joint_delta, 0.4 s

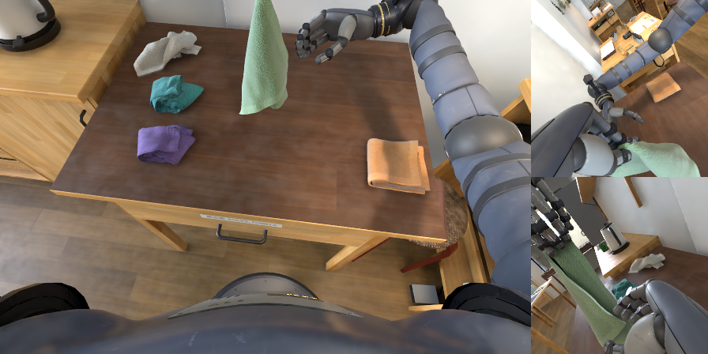R joints 60 22 -33 50 113 -90 -2, 593 -93 996, -67 66 -35, 70 71 0, 36, tips 15 21 124, 21 72 125, 4 72 125, -12 73 122, -27 75 110. L joints 114 17 -101 60 139 -73 -49, 588 0 1138, 0 0 -100, 0 100 0, 0, tips 16 -40 125, 23 -52 126, 4 -49 124, -12 -47 122, -27 -49 109. Torso joints 656. Base. Head 0 62. Camera 115 0 1348, 47 0 -88, 0 -100 0

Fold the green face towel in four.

R519471495438500482470500t500500500i500500500m500501500r500501500l500500500 L500500500500500499500500t504464481i496522490m501508496r500500500l500499500 B500500500
